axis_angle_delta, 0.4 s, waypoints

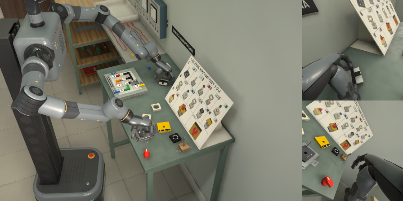R 541 -402 142, 17 -31 -93, 97 22 10, 39, tips 17 8 116, 27 84 117, 6 44 75, -13 40 67. L 662 156 11, -10 -31 -94, -98 19 5, 30, tips 17 -15 108, 27 -78 109, 6 -45 63, -14 -43 56. Camera 539 -1415 1292, 2 74 -67, 100 -4 -1

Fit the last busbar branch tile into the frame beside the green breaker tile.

right position: 0.0 0.0 0.0; gripper: 3.9; thumb: 0.0 0.0 0.0; index: 0.0 0.0 0.0; middle: 0.0 0.0 -0.1; ring: 0.0 0.0 0.0
left position: 0.0 0.0 0.3; gripper: 3.1; thumb: 0.0 0.1 0.1; index: 0.0 -0.1 0.1; middle: 0.0 0.0 0.7; ring: 0.0 0.2 0.8
